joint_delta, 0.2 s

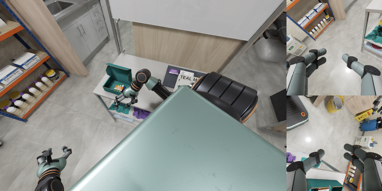R joints -6 20 121 60 -93 -44, 394 -147 171, 13 66 -74, 38 66 65, 44, tips 0 -31 145, 12 30 146, -12 30 146. L joints -33 0 137 0 -53 60, 418 237 172, 79 0 -61, -31 -87 -39, 36, tips 0 27 145, 12 -26 146, -12 -26 146. Torso joints 821. Base. Head -43 58. Camera 99 -48 748, 38 -36 -85, -69 -73 0

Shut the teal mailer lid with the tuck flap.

R502498499498498500500t500500500i500501500m500501500 L501503499501499502499t500500500i500500500m500500500 B530529440
